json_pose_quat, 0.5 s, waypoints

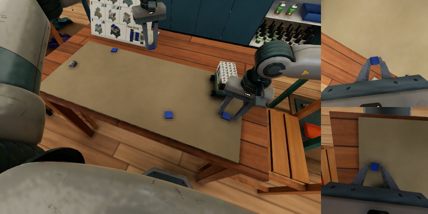R 465 -168 36, 0 0 -100, 19 98 0, 50. L 709 231 114, 0 1 -100, -58 82 1, 31. Base. Camera 123 19 514, 52 15 -84, 27 -96 0
{"right": {"position": [0.465, -0.168, 0.036], "rotation": [0.001, -0.096, -0.995, 0.000], "gripper": 0.050}, "left": {"position": [0.709, 0.231, 0.114], "rotation": [0.000, 0.304, -0.953, -0.003], "gripper": 0.031}, "base": [0.000, 0.000, 0.000]}

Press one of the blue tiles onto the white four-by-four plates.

{"right": {"position": [0.465, -0.169, 0.036], "rotation": [0.001, -0.096, -0.995, -0.001]}, "left": {"position": [0.681, 0.027, 0.170], "rotation": [0.000, 0.158, -0.987, 0.000], "gripper": 0.000}}
